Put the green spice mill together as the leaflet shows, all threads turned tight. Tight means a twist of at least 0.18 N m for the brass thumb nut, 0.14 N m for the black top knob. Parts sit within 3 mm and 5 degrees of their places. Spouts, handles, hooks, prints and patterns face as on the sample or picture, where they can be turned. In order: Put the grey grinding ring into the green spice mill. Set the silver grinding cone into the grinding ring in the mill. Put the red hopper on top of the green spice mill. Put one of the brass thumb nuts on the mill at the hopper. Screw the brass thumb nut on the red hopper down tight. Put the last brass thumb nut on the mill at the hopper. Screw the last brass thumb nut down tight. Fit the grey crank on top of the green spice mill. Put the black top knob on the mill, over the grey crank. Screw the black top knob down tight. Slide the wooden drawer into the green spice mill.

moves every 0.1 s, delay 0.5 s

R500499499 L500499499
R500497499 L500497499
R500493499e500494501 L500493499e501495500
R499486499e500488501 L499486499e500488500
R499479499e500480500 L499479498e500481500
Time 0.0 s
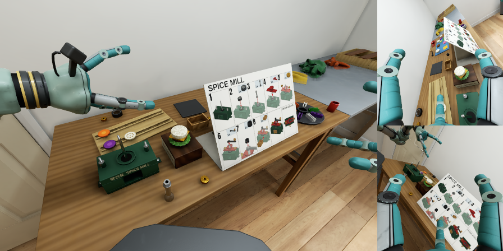C539 R577551307414507551550490586142t500418647i571541647m429541647e622611250 L464542335570529565565511425142t500582647i571459647m429459647e373573290

R499473498e501475501 L499473498e501476501
R500468498e502470503 L500468498e502471503
R500469498e501471502 L500469499e501472502
R500470499e501472501 L500470499e501472501
R499472499e500473500 L499472499e500474500
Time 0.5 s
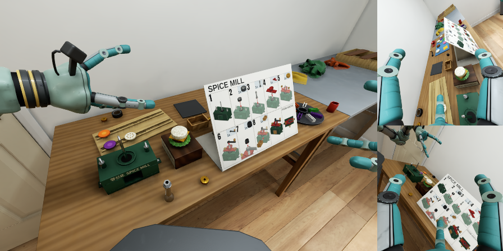C539 R577550307414507551550490586142t500418647i571541647m429541647e623609250 L464542335570529565565511425142t500582647i571459647m429459647e373572290

R499472499e500473500 L499472499e500474500
R499472499e500473501 L499472499e501475500
R500472499e500474501 L500473499e501475501
R500474499e499475500 L500474499e501476500
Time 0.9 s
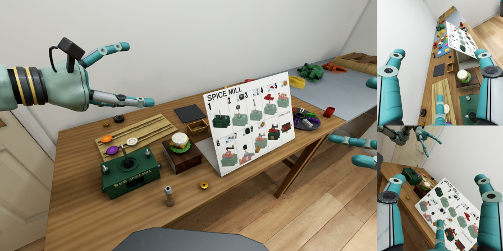C539 R577549307414507551550490586142t500418647i571541647m429541647e623608251 L464540335570529565565511425142t500582647i571459647m429459647e374571291

R500473499e500474500 L500472499e501474500
R499473498e499474500 L500472498e500474500
R499473498e499474500 L499473498e500475500
R499473498e499474500 L499474498e500476500
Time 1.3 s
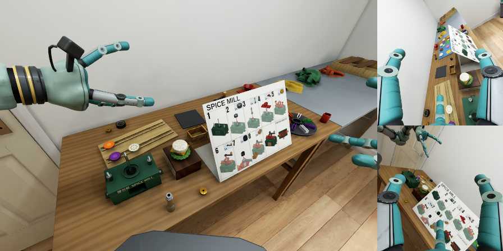C539 R577549307414507551550490586142t500418647i571541647m429541647e623608251 L464540335570529565565511425142t500582647i571459647m429459647e374571291

R500473499e500473500 L499473499e501475500
R500472499e500473500 L500472499e501474501
R500473499e499474500 L500473499e500475500
R500477499e497477498 L500477499e500478498
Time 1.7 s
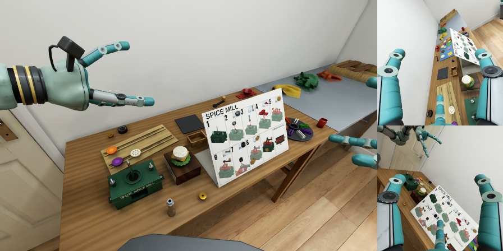C539 R577549307414507551550490586142t500418647i571541647m429541647e623608251 L464540335570529565565511425142t500582647i571459647m429459647e373571291

R499484499e497483497 L499484498e499484497
R499491498e498491498 L499491498
hold
hold
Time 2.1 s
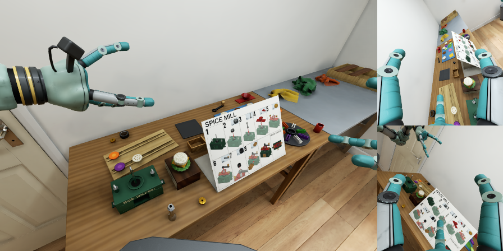C539 R577549307414507551550490586142t500418647i571541647m429541647e623609251 L464540335570529565565511425142t500582647i571459647m429459647e374572291

hold
hold
hold
L492501510498499499500t500497500i497502500m503502500
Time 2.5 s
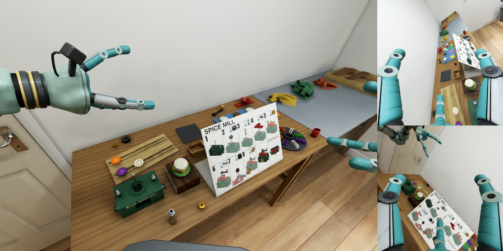C539 R577551307414507551550490586142t500418647i571541647m429541647e622611250 L464543335570529565565511425142t500582647i571459647m429459647e373574290

L483504522494498497500t500488500i490506500m510506500
L470509536489496495500t500488500i490506500m510506500
L461513543485494493500t500490500i490505500m510505500
L453516547482492492500t500493500i490505500m509505500
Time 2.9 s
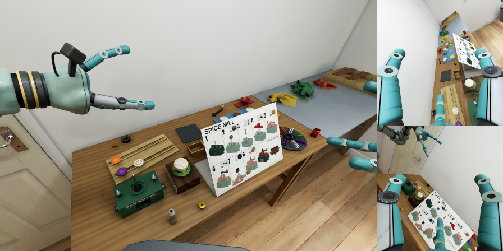C539 R577551307414507551550490586142t500418647i571541647m429541647e622611250 L464542335570529565565511425142t500582647i571459647m429459647e373573290

L448517548481491491500t500494500i490506500m510506500
L445517548481490491500t500495500i491506500m509506500
L443517547480489491500t500494500i491506500m510506500e501498502
L442517546480489491500t500493500i490506500m510506500
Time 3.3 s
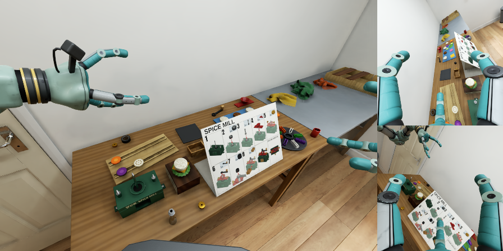C539 R577551307414507551550490586142t500418647i571541647m429541647e622611250 L458544344569532565568502426125t500571647i561465647m439465647e371576287

L441517544480488491500t500492500i496502500m504502500
L440517543481487491500t500492500i496502500m504502500
L439517541480487491500t500492500i497501500m503501500
L438517540480486491500t500501500i496502500m504502500
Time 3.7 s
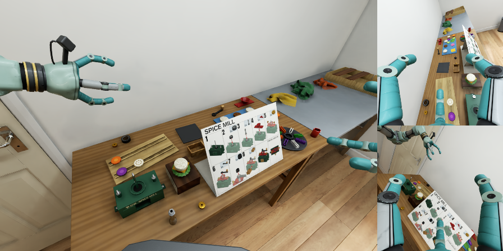C539 R577550307414507551550490586142t500418647i571541647m429541647e623611250 L440551361567539563574479436103t500563647i550471647m450471647e370577284

L439518537480485491500t500490499i481511496m519511496
L442520525478483491500t500499500i499501500m501501500
L446522510476480490500t500485498i487508497m513508497
L452524494473477489500t500501500i509495501m491495501
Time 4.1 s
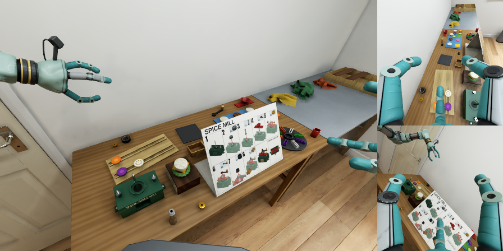C539 R577551306414507551550490586142t500418647i571541647m429541647e623611250 L420558376563547562578457454087t500554647i543475647m457475647e371573287

L458526483472473488500t500501500
L462528477471471488500e492503488
L465529475472470488500
L467528477473469488500
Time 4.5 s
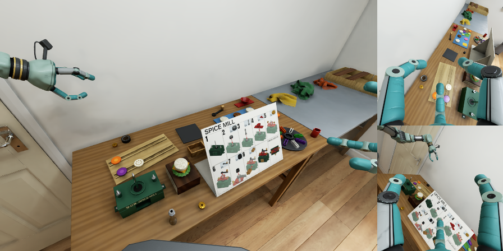C539 R577551306414507551550490586142t500418647i571541647m429541647e623611250 L399565388558556559577439481068t500548647i534480646m466480646e374566292

L468528478474468489500
L470528479475467489500
L470528479476466490500
L472528479477465491500
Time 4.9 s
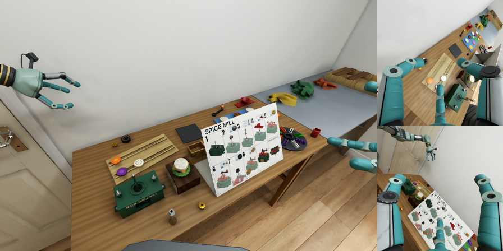C539 R577550306414507551550490586142t500418647i571541647m429541647e623611250 L384575383549567555566430527077t500547647i540477646m460477646e371565288

L472528480478464492500
L473528480479464492500
L473528480480463493500
L474528480482462494500
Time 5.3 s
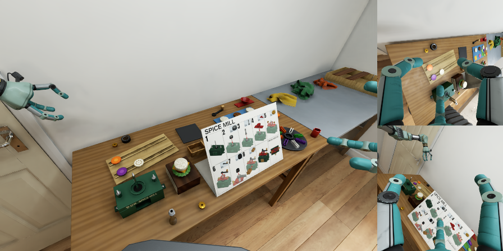C539 R577550306414507551550490586142t500418647i571541647m429541647e623611250 L372586376539578549538437568078t500547647i541476646m459476646e368566283

L475529481483461495500
L475529481485460496500
L476529479486460496500e499511494
L485530468487459497500e493515479
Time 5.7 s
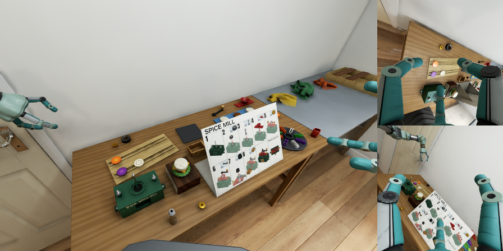C539 R577550306414507551550490586142t500418647i571541647m429541647e623611250 L362596369528586542498457590079t500547647i541476646m459476646e366567280

L497530457489459498500e486513463
L507530447490459500500e480501449
L512529443492459500500e480489447
R501499498 L514530442493460500500e482472452
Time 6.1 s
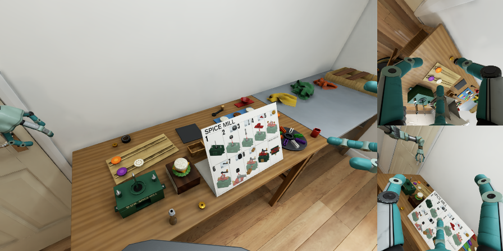C539 R577550306414507551550490586142t500418647i571541647m429541647e623611250 L352607363516593534453476585079t500547647i541476646m459476646e365570277

L514531443494461500500e485457460
L514530447495463501500
L513528451496466501500
L513521459498473501500
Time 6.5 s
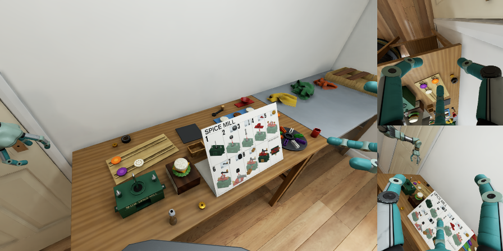C539 R577550306414507551550490586142t500418647i571541647m429541647e623611250 L350618348502596526418487555079t500547647i541476646m459476646e359571261

L511514468499481501500
L508507479500489501500
L504503489
L501500495500498500500
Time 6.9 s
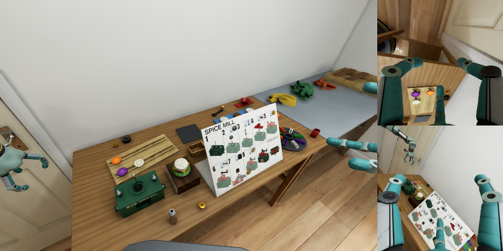C539 R577551307414507550550490586142t500418647i571541647m429541647e623611251 L354629330491598518402488514079t500547647i541476646m459476646e355555250

hold
hold
hold
L501498499
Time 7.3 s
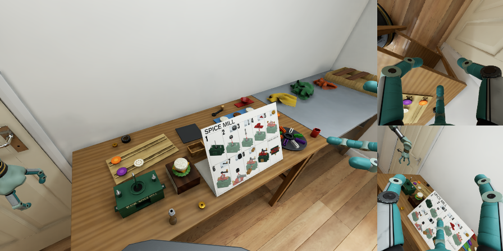C539 R577550307414507551550490586142t500418647i571541647m429541647e623611250 L358634320485598515401486493079t500547647i541476646m459476646e354547248

B500500498
B501499488
B501498472
B502497455
B502496441
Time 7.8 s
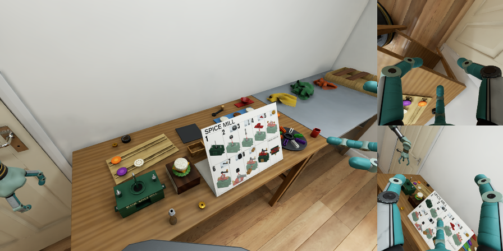C539 R577550307414507551550490586142t500418647i571541647m429541647e623611250 L358635319486598514401487492079t500547647i541476646m459476646e355547247

B503495432
B503495428
B503495429
B503496436
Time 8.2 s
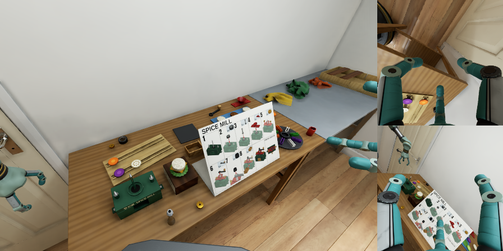C539 R577550307414507551550490586142t500418647i571541647m429541647e624611248 L358635319486598514401487492079t500547647i541476646m459476646e356548250

B502497448
B502498464
B501498481
B501500488
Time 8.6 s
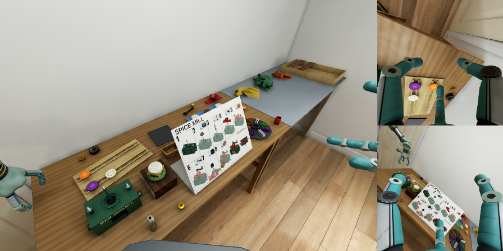C539 R577550307414507551550490586142t500418647i571541647m429541647e623611247 L358634319486598514401487492079t500547647i541476646m459476646e355548251

B503503481
B506505463
B508506446
B510507435
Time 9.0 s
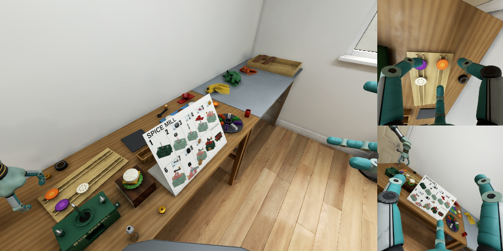C539 R577550307414507551550490586142t500418647i571541647m429541647e623611250 L358634319485598514401486492079t500547647i541476646m459476646e354547248

B511508429
B511508428
B510507433
L500498497500500500500 B509506443
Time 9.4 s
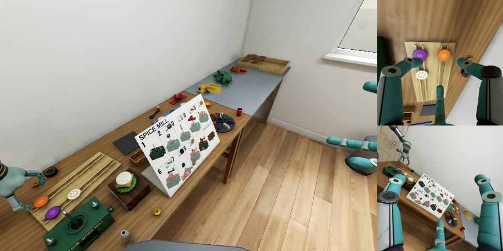C539 R577550307414507550550490586142t500418647i571541647m429541647e623611251 L358634320485598514401487492079t500547647i541476646m459476646e354548248

B506505458
B503503475
L501498498
hold
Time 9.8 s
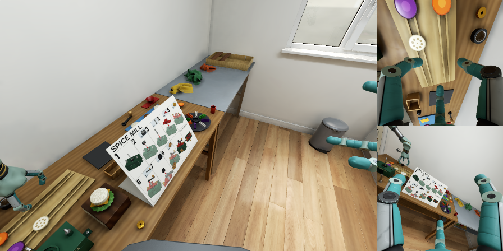C539 R577550307414507551550490586142t500418647i571541647m429541647e623610250 L358635319486598514401487492079t500547647i541476646m459476646e355548247

hold
hold
hold
hold
